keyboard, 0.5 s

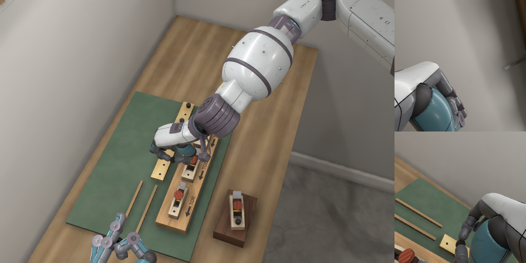R -61 990 612, 0 100 0, -95 0 31, 3, tips 24 41 133, 28 72 135, 9 56 79. L -131 699 296, 5 -17 98, 100 1 -4, 0, tips 29 -54 100, 26 -60 154, 8 -54 93. Base. Camera 1130, 1 81 58, 100 -1 0

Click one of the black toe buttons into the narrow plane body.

R> d2 f33 s96 x2
